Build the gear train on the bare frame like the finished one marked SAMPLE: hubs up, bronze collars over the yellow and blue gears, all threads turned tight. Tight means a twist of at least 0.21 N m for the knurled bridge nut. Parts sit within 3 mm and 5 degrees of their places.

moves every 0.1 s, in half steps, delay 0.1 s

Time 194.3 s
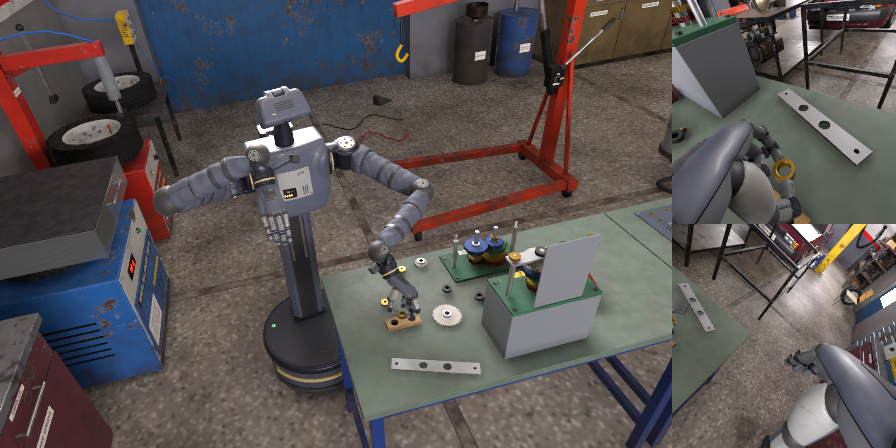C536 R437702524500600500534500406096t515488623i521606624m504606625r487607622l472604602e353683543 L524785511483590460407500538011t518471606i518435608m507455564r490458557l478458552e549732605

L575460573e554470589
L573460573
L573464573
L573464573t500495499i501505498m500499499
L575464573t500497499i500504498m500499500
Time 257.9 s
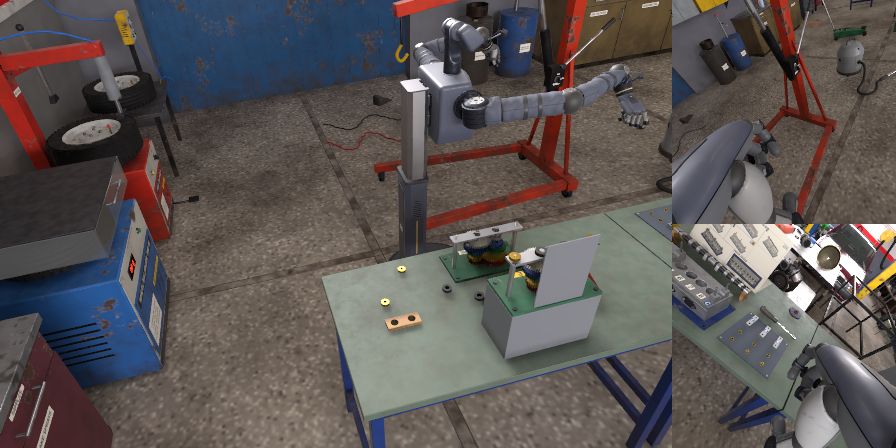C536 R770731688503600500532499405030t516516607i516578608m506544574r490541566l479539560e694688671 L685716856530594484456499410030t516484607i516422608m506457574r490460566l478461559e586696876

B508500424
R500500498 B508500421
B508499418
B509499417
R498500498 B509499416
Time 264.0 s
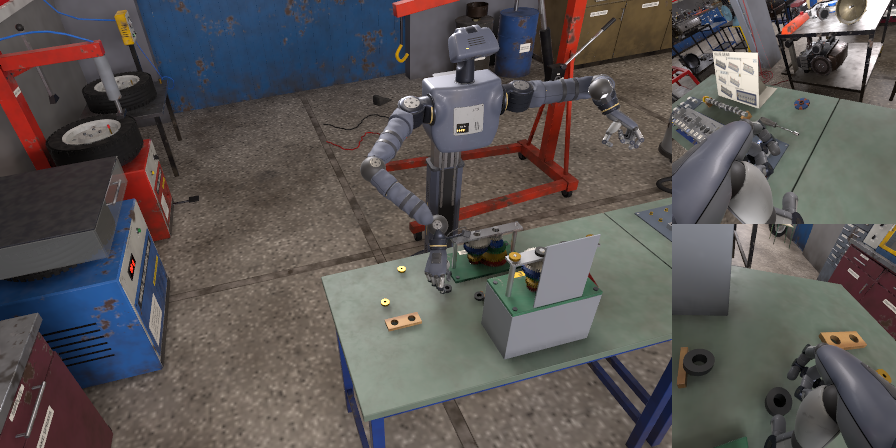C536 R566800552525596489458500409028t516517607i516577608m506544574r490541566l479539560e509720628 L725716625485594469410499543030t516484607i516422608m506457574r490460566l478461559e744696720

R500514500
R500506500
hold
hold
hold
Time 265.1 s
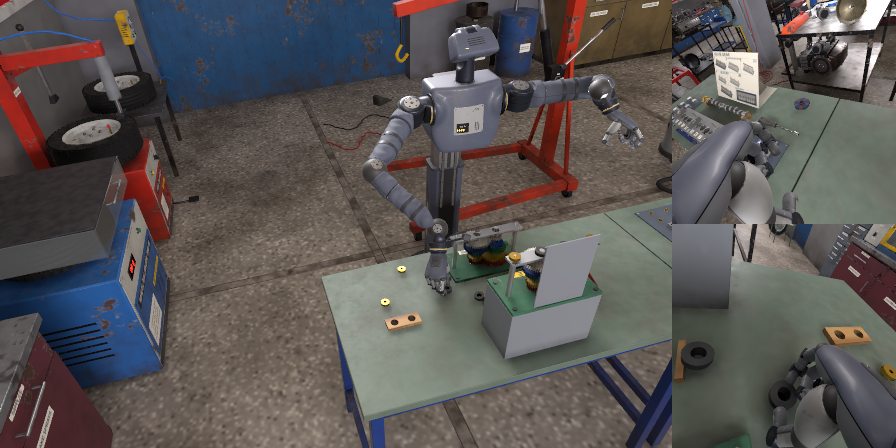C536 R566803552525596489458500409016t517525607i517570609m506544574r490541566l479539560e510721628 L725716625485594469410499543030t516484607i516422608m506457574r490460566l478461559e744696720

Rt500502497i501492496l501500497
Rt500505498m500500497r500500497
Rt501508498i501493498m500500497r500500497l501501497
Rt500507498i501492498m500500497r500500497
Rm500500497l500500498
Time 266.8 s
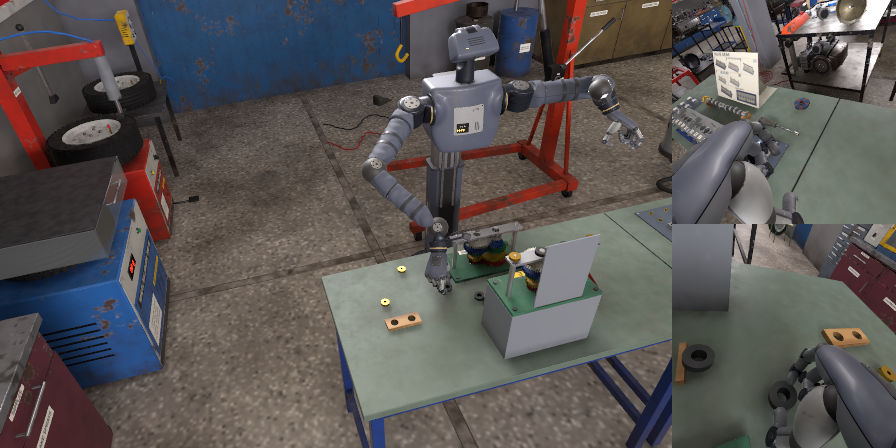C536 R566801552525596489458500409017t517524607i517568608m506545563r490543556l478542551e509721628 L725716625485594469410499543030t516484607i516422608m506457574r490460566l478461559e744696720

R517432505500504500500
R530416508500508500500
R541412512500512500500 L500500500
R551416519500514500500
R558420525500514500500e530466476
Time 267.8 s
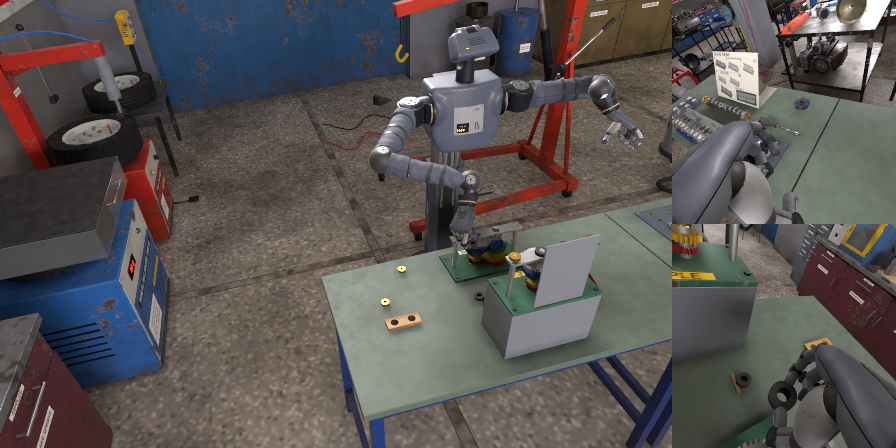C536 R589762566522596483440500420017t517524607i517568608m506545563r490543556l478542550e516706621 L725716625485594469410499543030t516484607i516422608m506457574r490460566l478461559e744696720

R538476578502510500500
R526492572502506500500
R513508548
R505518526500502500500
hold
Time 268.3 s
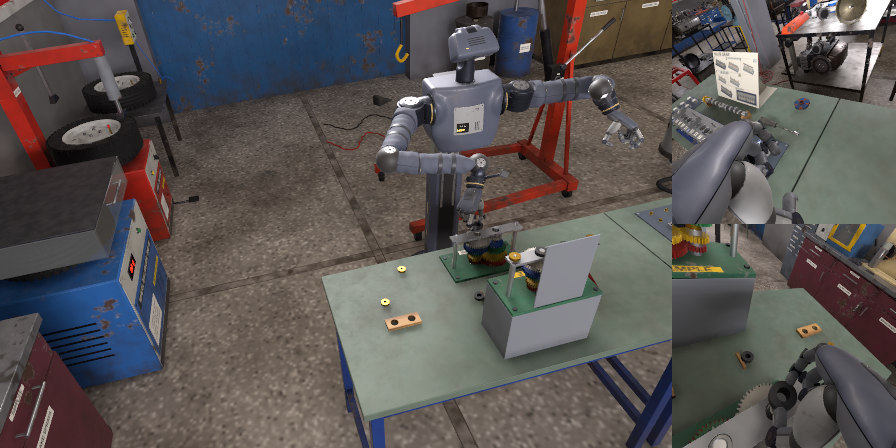C536 R596759583521596482435500424017t517524607i517568608m506545563r490543556l478542550e522705619 L725716625485594469410499543030t516484607i516422608m506457574r490460566l478461559e744696720

R500504502
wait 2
R500502500
R500504500500500498500
R500508502499500496500
R498510502497500494500
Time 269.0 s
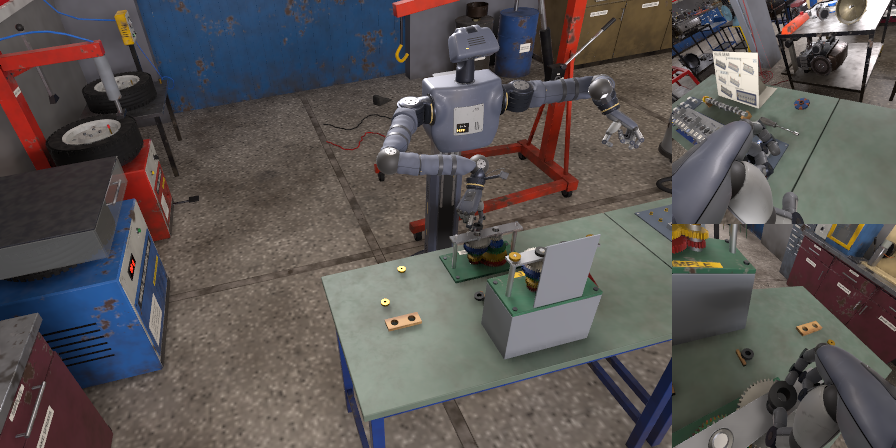C536 R596761584522596482435500424017t517524607i517568608m506545563r490543556l478542550e523707619 L725716625485594469410499543030t516484607i516422608m506457574r490460566l478461559e744696720

R498510502
R500510502498500498500
R500510502
R500510500
R500510500
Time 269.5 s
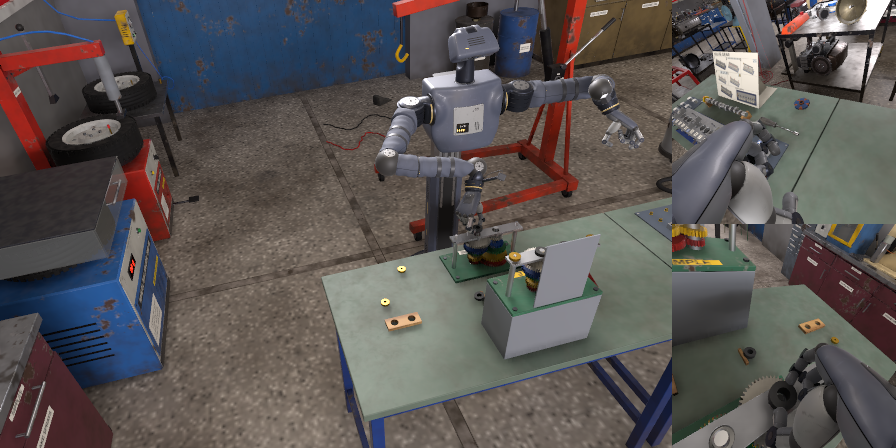C536 R596763584524595480435500424017t517524607i517568608m506545563r490543556l478542550e522708619 L725716625485594469410499543030t516484607i516422608m506457574r490460566l478461559e744696720

R500510500
R500510500
R500510500
R500510500
R500510500
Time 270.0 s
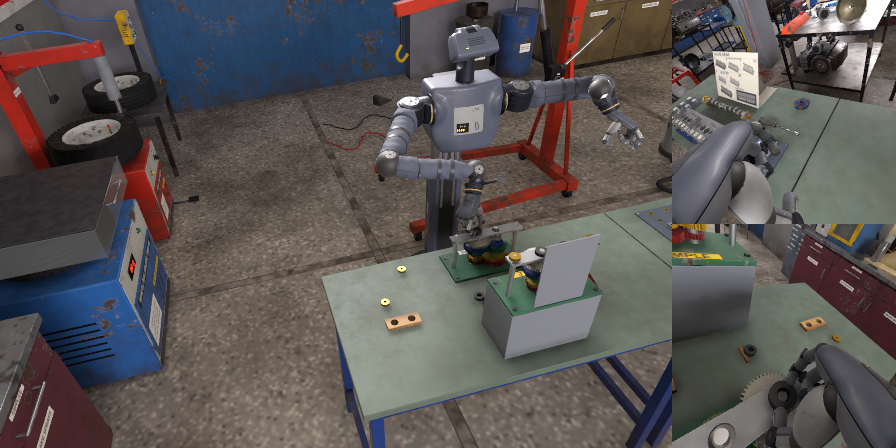C536 R596766584524595480435500424017t517524607i517568608m506545563r490543556l478542550e522710619 L725716625485594469410499543030t516484607i516422608m506457574r490460566l478461559e744696720

R500510500
R500508500
R500506502
hold
hold
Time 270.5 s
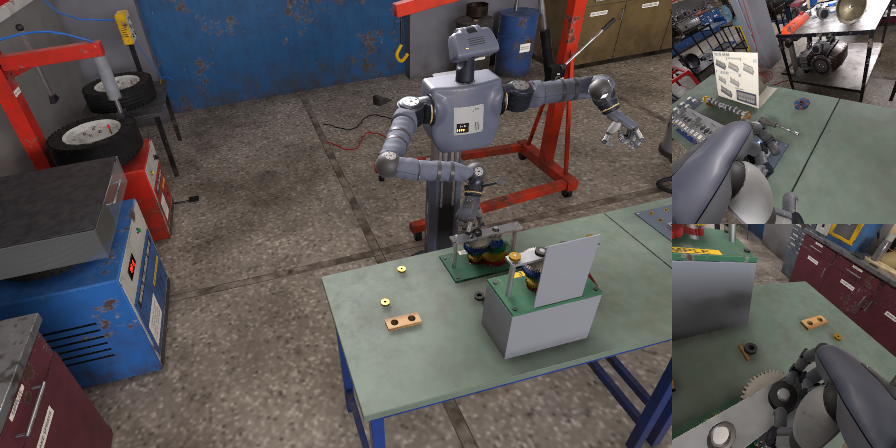C536 R596768584524595480435500424017t517525606i517568608m506545563r490543556l478542550e522711620 L725716625485594469410499543030t516484607i516422608m506457574r490460566l478461559e744696720

R500504500
hold
Rt500503499i501495498
R500502500t500500501i500499500
Rt500498500i500501500
R500500500t500497500i500503500
Rt499496500i499504500
Rt499493501i499508500m500499503r500499502l500499501
R500492498t498495500i499508499m500499506r500498506l501498505
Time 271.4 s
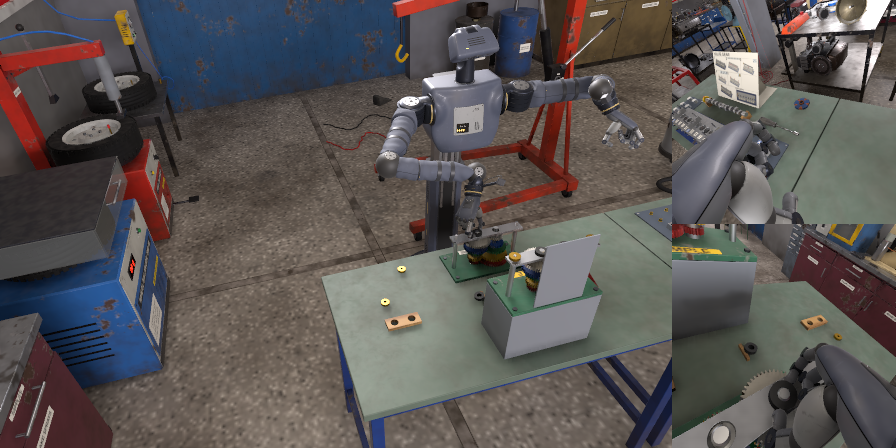C536 R596768584524595480435500424021t517522607i517571608m506545563r490543556l478542550e522711620 L725716625485594469410499543030t516484607i516422608m506457574r490460566l478461559e744696720

R501482496t498496500i499508499r500499505l500499504
R510476476500496500500t500499500i500502500m500500506r500499503l501498504
R522476445500492500500t501500500i500499501m500500505r500500502l500499504
R524486422500484500500m500500505r500500502l501499504
R517502411500472500500r500500502l500501503
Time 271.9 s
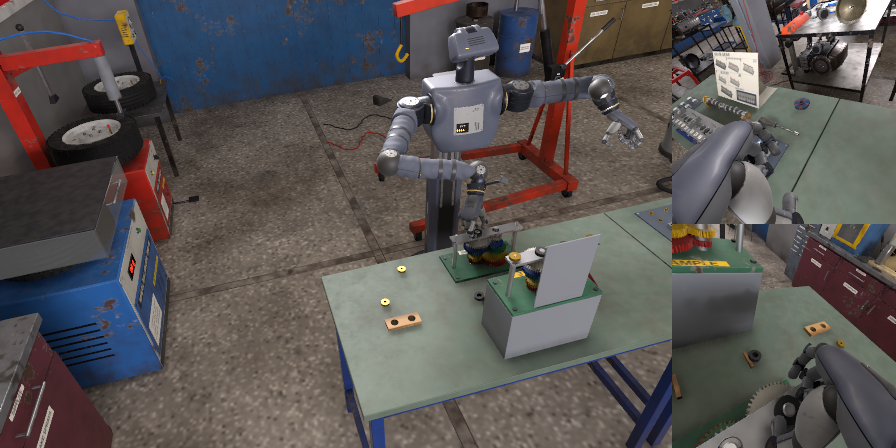C536 R599764578525595481437500422030t516517607i516579608m506544571r490541561l479539556e524708619 L725716625485594469410499543030t516484607i516422608m506457574r490460566l478461559e744696720

R506514413500464502500i500499500r500500502l501500502
R495524423500462502500r500500502l500500501
R487530433498462500500r500500502
R480536439498462500500r500500502
R477540443498462502500
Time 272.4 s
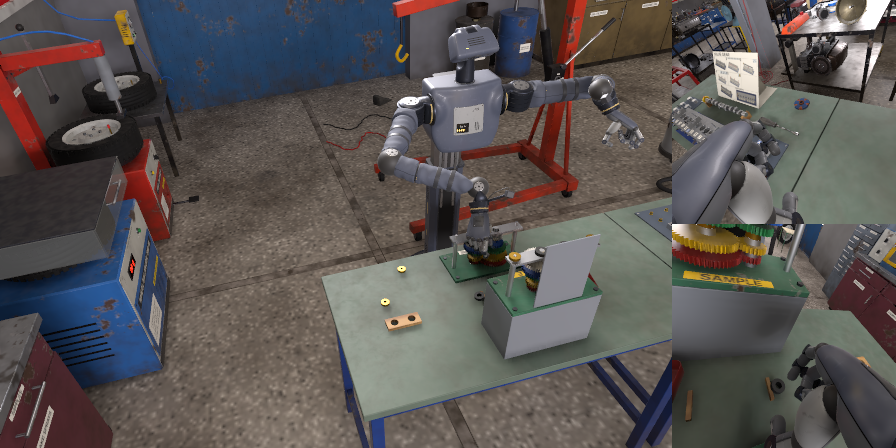C536 R600768557528596490464500407028t516517607i516577608m506544574r490541564l479539559e523708619 L725716625485594469410499543030t516484607i516422608m506457574r490460566l478461559e744696720

R476548450500462502500
R475558456500462500500
R472566461500462500500
R473574467500464500500
R479582474498472500500
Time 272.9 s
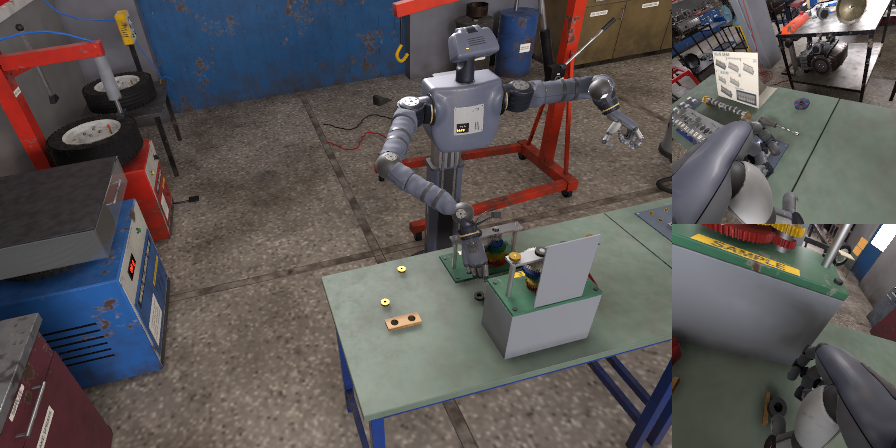C536 R594782544528596500499501400028t516517607i516577608m506544574r490541566l478539559e523712620 L725716625485594469410499543030t516484607i516422608m506457574r490460566l478461559e744696720

R487574484498482500500
R493554493
R496530499
hold
hold
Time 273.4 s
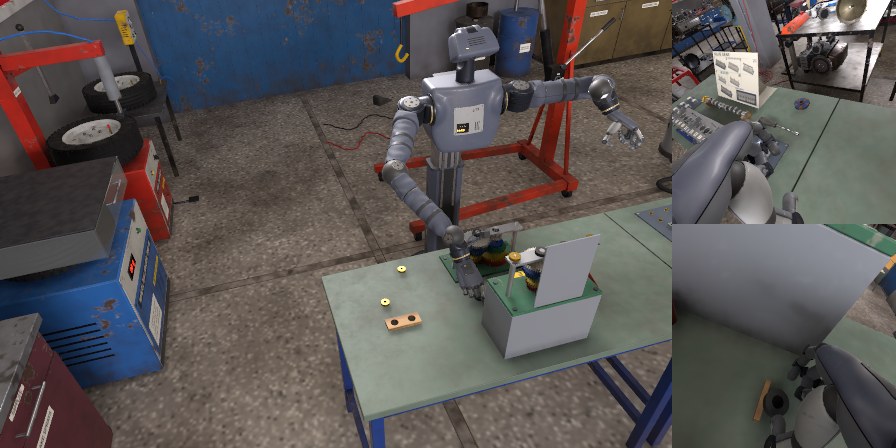C536 R591798540528596504513500401028t516517607i516577608m506544574r490541566l478539559e528720620 L725716625485594469410499543030t516484607i516422608m506457574r490460566l478461559e744696720

R500500500
hold
R500504500
R500510500
R500518500
R500522500500500502500
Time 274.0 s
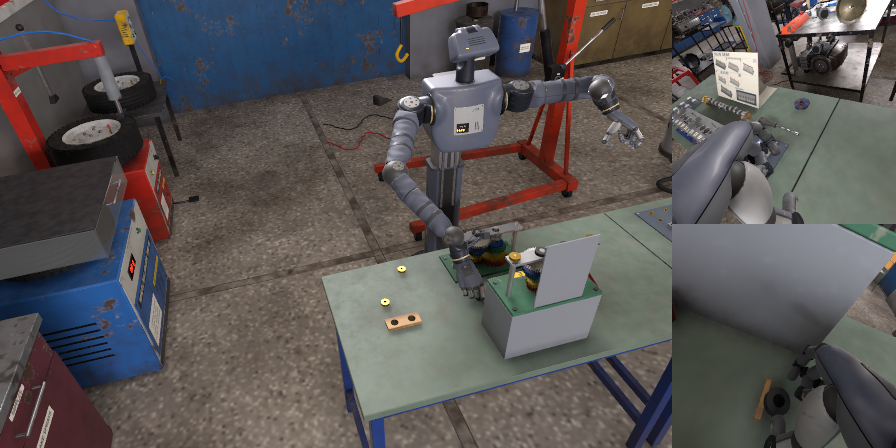C536 R591799540528596504513500401028t516517607i516577608m506544574r490541566l478539559e528721620 L725716625485594469410499543030t516484607i516422608m506457574r490460566l478461559e744696720

R500522500
R502516500
R500510500
hold
hold
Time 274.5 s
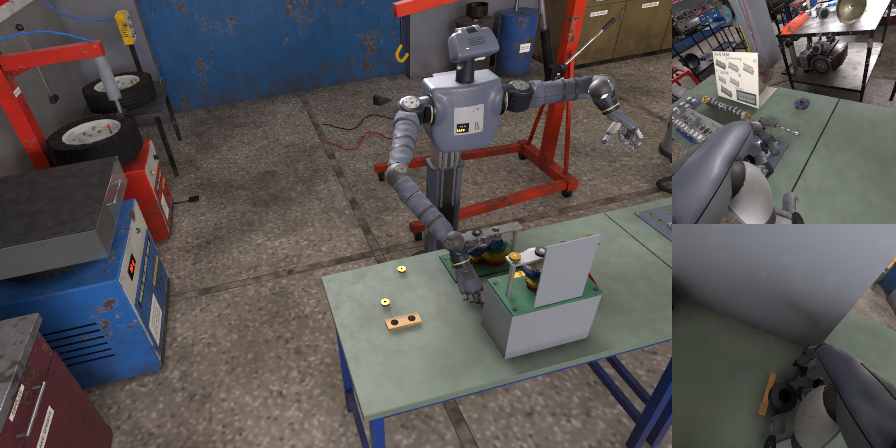C536 R591803540527596504513501401028t516517607i516577608m506544574r490541566l478539559e531723620 L725716625485594469410499543030t516484607i516422608m506457574r490460566l478461559e744696720

hold
Rt501509500i501491500
Rt501513500i501488500
Ri501488500
Rt500505500i500497500
Rt500496499i501497498m500500499
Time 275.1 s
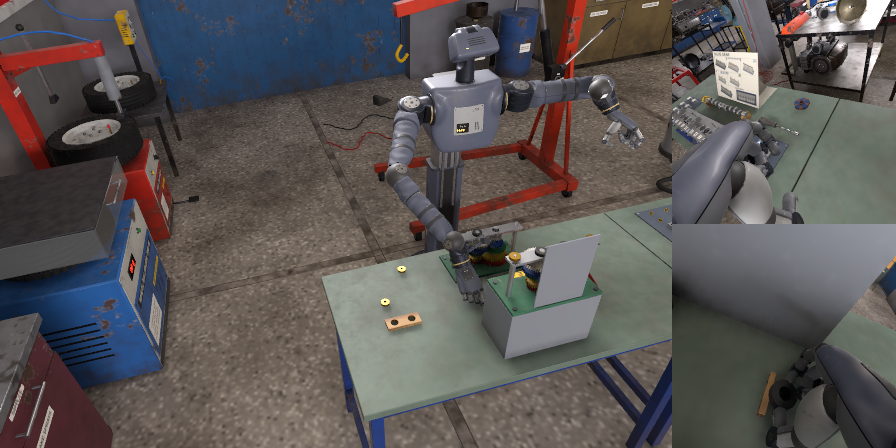C536 R591804540527596504513500401016t517525607i517569609m506544574r490541566l478539559e531723620 L725716625485594469410499543030t516484607i516422608m506457574r490460566l478461559e744696720

Rt500499497i501494496m500500497r500500497l501501498
Rt500503497i501492496
Ri501495498m500500497r500500497l501501497
Rt501508498i501493498m500500497r500500497
Ri501492498m500500497l500500498
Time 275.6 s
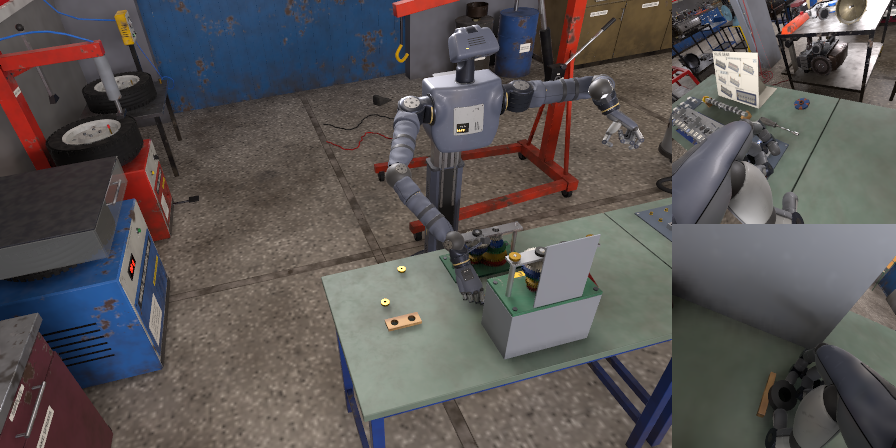C536 R591804540527596504513500401017t517524606i517566607m506544571r490541563l479540557e531723620 L725716625485594469410499543030t516484607i516422608m506457574r490460566l478461559e744696720

Rm500500497r500500497l500500498
Rm500500497r500500497l500500498
hold
Rm500500497r500501497l500501498
hold
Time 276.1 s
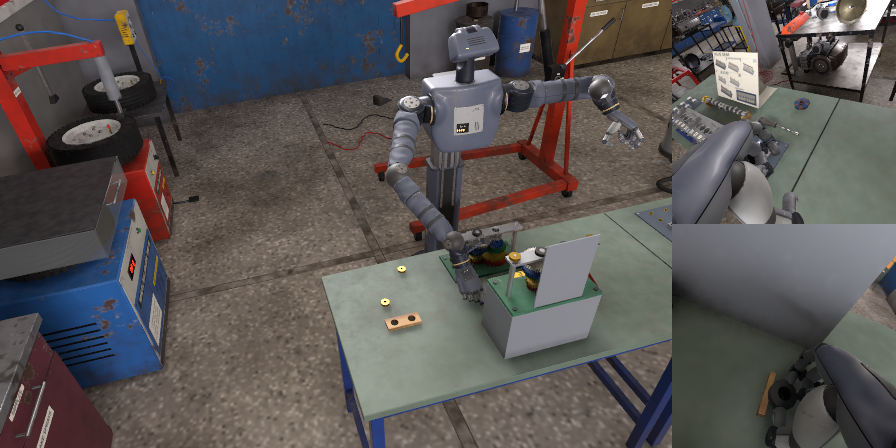C536 R591804540527596504513500401016t517525607i517567608m507544566r490541559l479540554e531723620 L725716625485594469410499543030t516484607i516422608m506457574r490460566l478461559e744696720

Ri502491497m500500497l500501498
hold
Rm500501498r499501499l500501498
hold
R500496500
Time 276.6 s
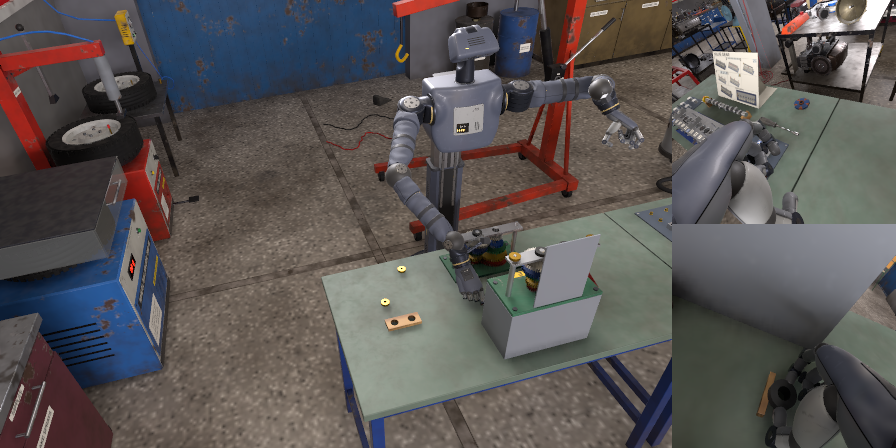C536 R591804540527596504513500401016t517525607i518567608m507544563r490542556l478542551e531723620 L725716625485594469410499543030t516484607i516422608m506457574r490460566l478461559e744696720

R502490502
R505478503
R512462508
R524446518500504500500
R537434532500516500500
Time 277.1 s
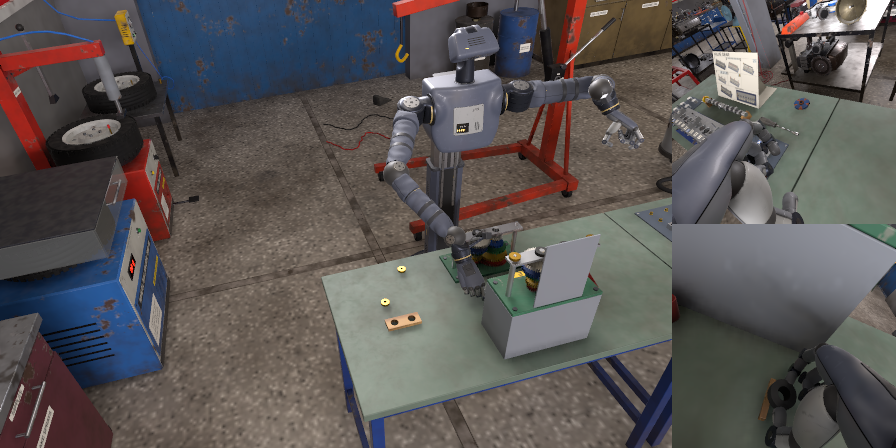C536 R593797541527596504513500401016t518525607i518567608m507545562r490542556l478542551e529721620 L725716625485594469410499543030t516484607i516422608m506457574r490460566l478461559e744696720

R543428541500526500500
R545430544500532500500
R542438547500536500500
R538444548500538500500
R534450550500536500500
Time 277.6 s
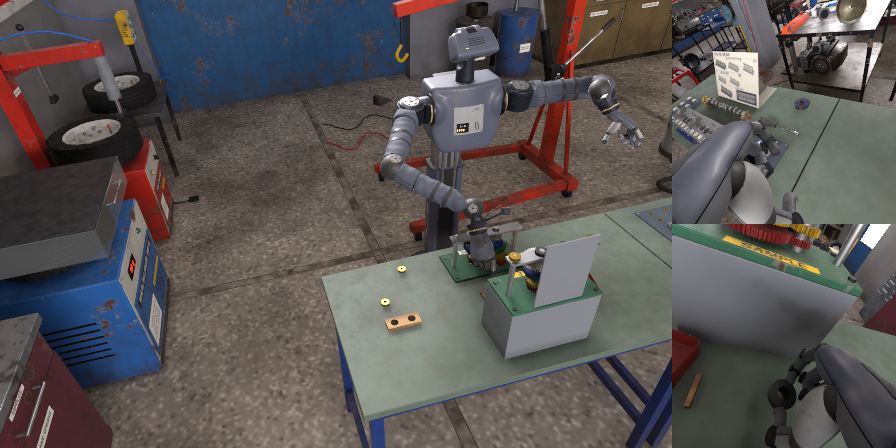C536 R604780552527596496486500401016t518525607i518567608m507545562r490542556l478542551e526713619 L725716625485594469410499543030t516484607i516422608m506457574r490460566l478461559e744696720

R533452553500536500500
R530456557502536500500
R526456560502536500500
R524456569502536502500
R521456577500536502500
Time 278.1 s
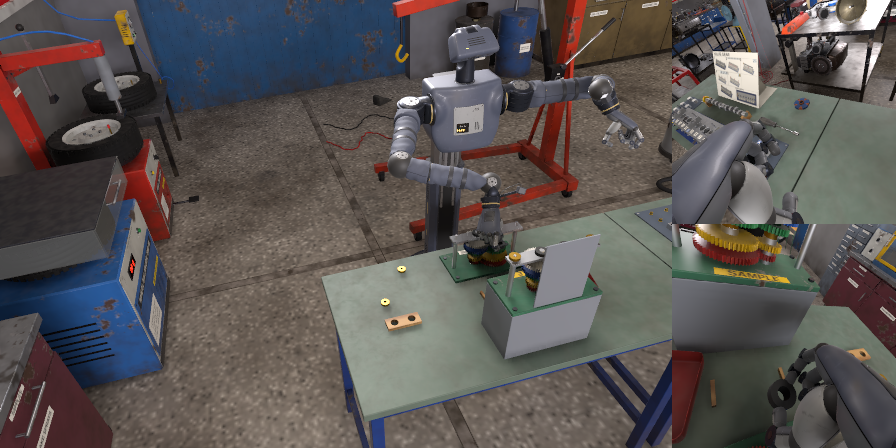C536 R611767567525596486453500412016t518525607i518567608m507545562r490542556l478542551e533710616 L725716625485594469410499543030t516484607i516422608m506457574r490460566l478461559e744696720

R516460582500530502500
R508468582502522502500e527476493
R503486567502514502500e521470494
R500504543e511476496
R498512523502502500500e508490498
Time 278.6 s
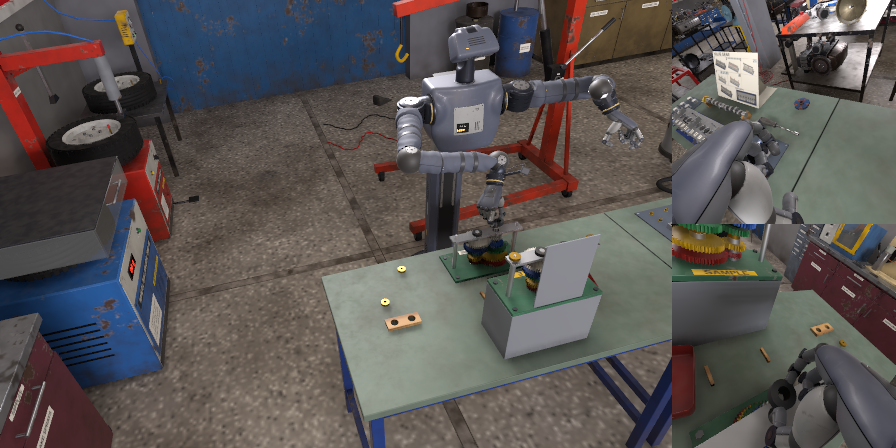C536 R614759586521596481436499423016t518525607i518567608m507545562r490542556l478542551e540705614 L725716625485594469410499543030t516484607i516422608m506457574r490460566l478461559e744696720

hold
hold
R500500500502500502500
hold
hold
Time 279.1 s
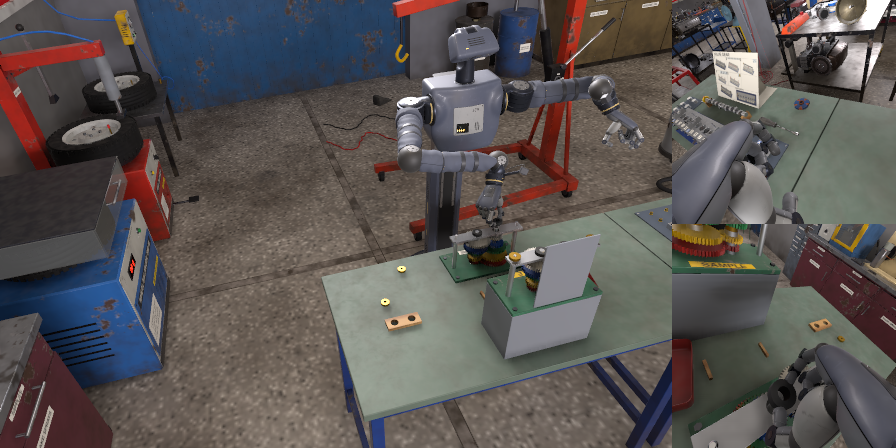C536 R614760588521596482435500424016t518525607i518567608m507545562r490542556l478542551e541704614 L725716625485594469410499543030t516484607i516422608m506457574r490460566l478461559e744696720

R500502500500500502500
R498502500503500504500
R498504502505500507500
R498504502506500511500e516484497
R500506502507500513500
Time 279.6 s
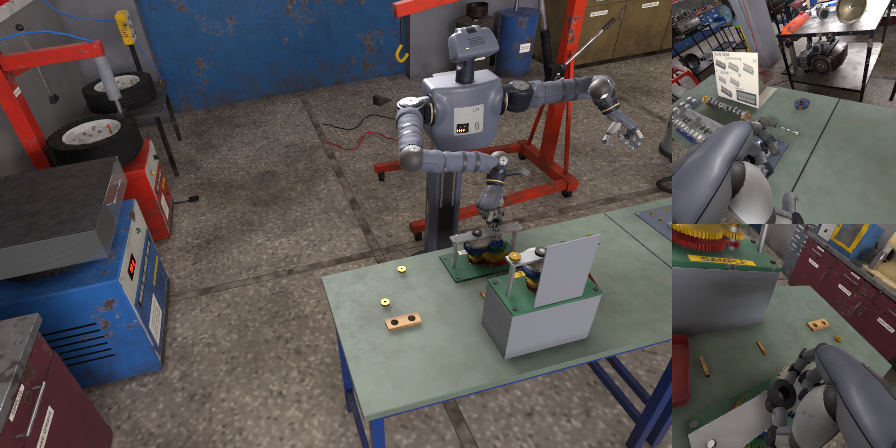C536 R613761588517597485435499424016t518525607i518567608m507545562r490542556l478542551e542703614 L725716625485594469410499543030t516484607i516422608m506457574r490460566l478461559e744696720

R500504502509500515500e524478497
R500506500509500513500
R498508500505500507500
R496510501503500504500
R498510500500500502500
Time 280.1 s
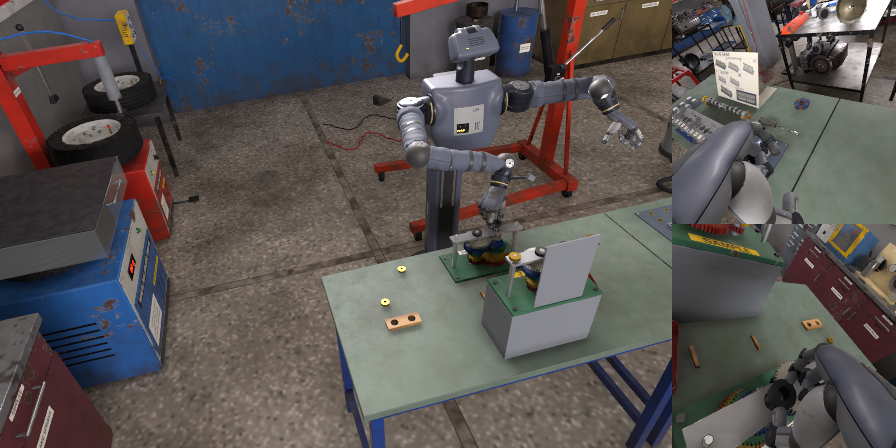C536 R613763589507599491436497424016t518525607i518567608m507545562r490542556l478542551e547700614 L725716625485594469410499543030t516484607i516422608m506457574r490460566l478461559e744696720

R500512500
R500512500
R500510500
R500510500
R500510500
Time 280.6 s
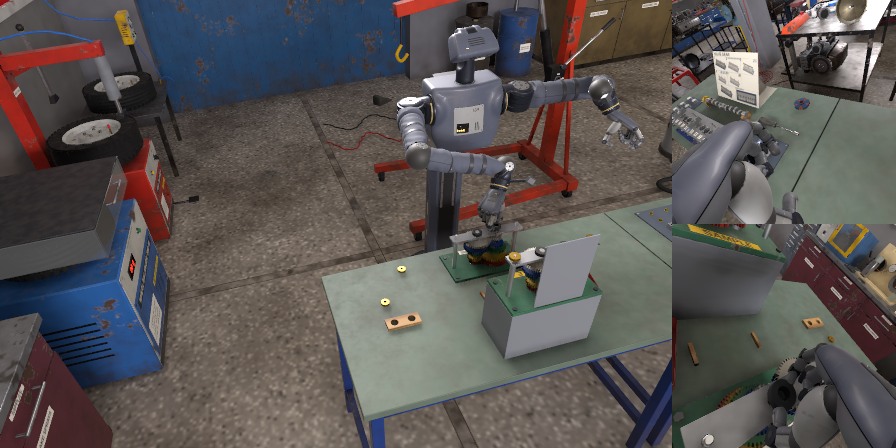C536 R613766588506599491436497424016t518525607i518567608m507545562r490542556l478542551e548701614 L725716625485594469410499543030t516484607i516422608m506457574r490460566l478461559e744696720

R500512502
R500510502
R500508500
R500506500
hold
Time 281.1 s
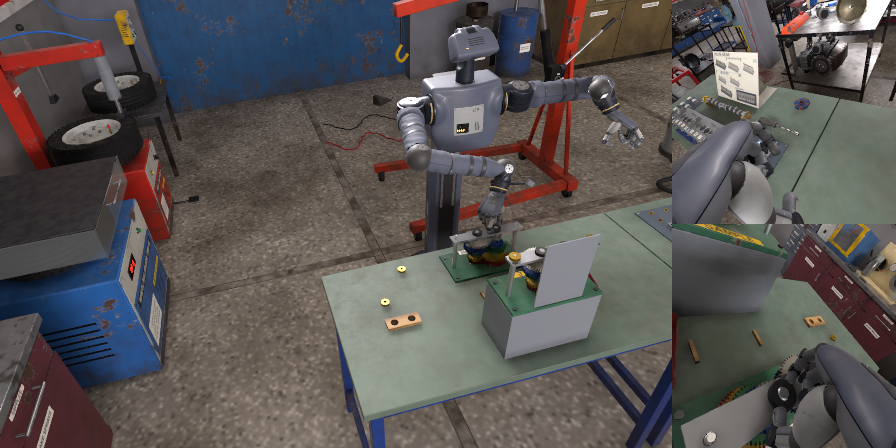C536 R613768589507599490436497424016t518525606i518567608m507545562r490542556l478542551e548702614 L725716625485594469410499543030t516484607i516422608m506457574r490460566l478461559e744696720

hold
hold
Rt500503499i500495498
R500502500t500500501i500499500
Rt500498500i500501500
Rt499497500i500502500
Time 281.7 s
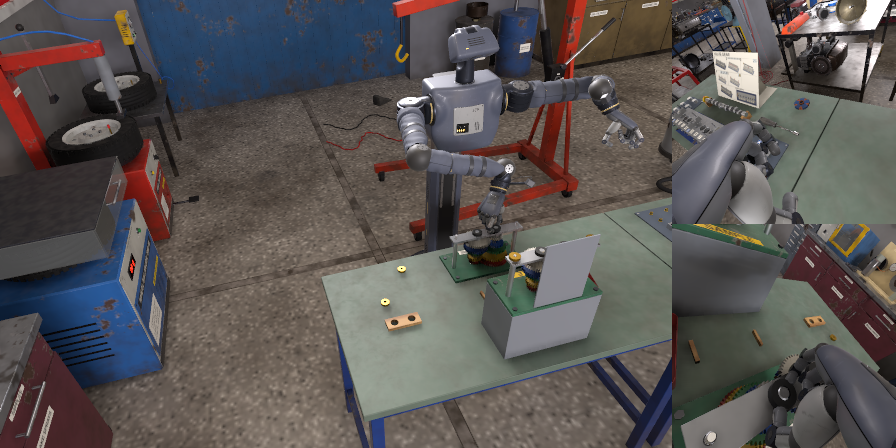C536 R613768589507599490436497424017t517525607i517568608m507545562r490542556l478542551e548703614 L725716625485594469410499543030t516484607i516422608m506457574r490460566l478461559e744696720

R500502500t500495500i500503500
R498498500t499494501i499506500m500499503r500499502l500499501
R496488501t499495500i499506499m500499507r501497503l501497503
R491478504t499496500i499503499m500499509r500499506l500499504
R467470510500498500500t500501500m500499507r500499504l500499503
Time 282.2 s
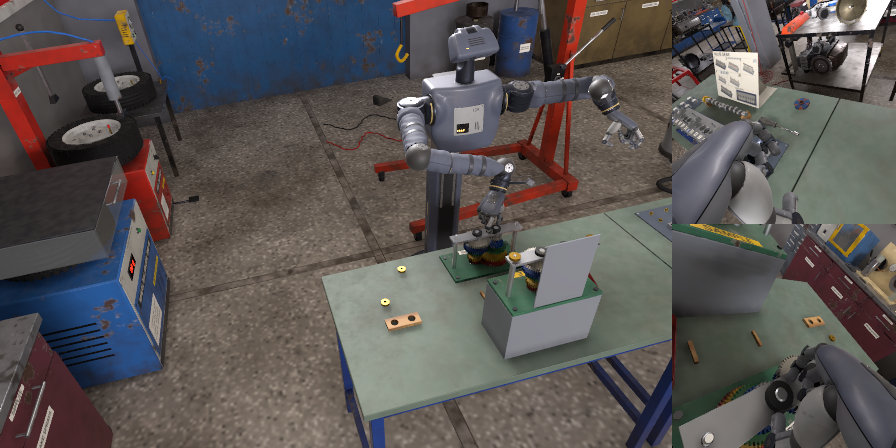C536 R613767589506599491436497424026t516518607i517575608m507544567r490540558l478540552e548702614 L725716625485594469410499543030t516484607i516422608m506457574r490460566l478461559e744696720

R440470518500496500500i500499500m500500505r500500503l501499506e442460505 Le500498500
R415482523500490502500t500502500r500500502e421448511
R401496523503484504500r500500502
R396508520503480504500m500500501r500500502
R397516514503478504500r500500502
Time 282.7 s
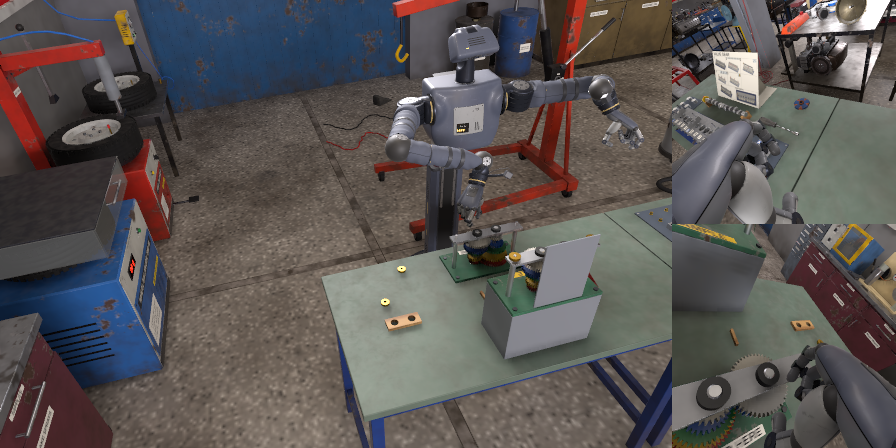C536 R593762594506599492443496418024t516520606i517574607m507544573r490540563l479539559e531693616 L725716625485594469410499543030t516484607i516422608m506457574r490460566l478461559e744696720

R397522506503476504500r500500502
R398526499505474503500e386510563
R399530495505472503500r500500501e390516572 Le500500500
R400536489503472504500
R403540482501472504500
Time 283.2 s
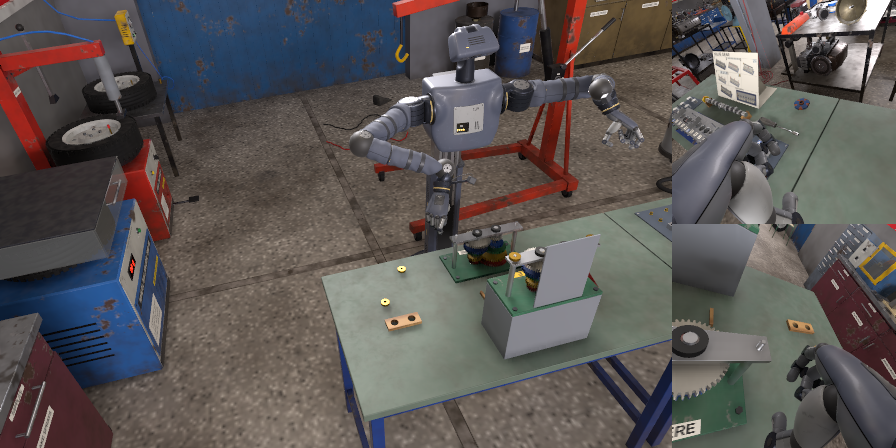C536 R565770594504600496465498406024t516520606i517574607m507543574r490540566l479539559e500694631 L725716625485594469410499543030t516484607i516422608m506457574r490460566l478461559e744695720

R408542477503472504500
R411548474503474504500
R415550470501476504500
R418556467501478504500
R424564468503480504500e483526530
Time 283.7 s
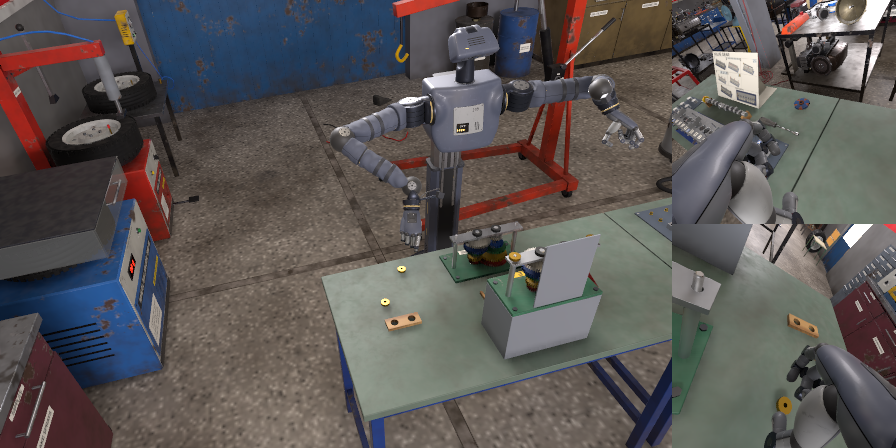C536 R541782587501600499489499401024t516520606i517574607m507543574r490540566l479539559e482697650 L725716625485594469410499543030t516484607i516422608m506457574r490460566l478461559e744696720

R439568471502484502500
R457566478500490500500
R477552486
R491534494
R500516498
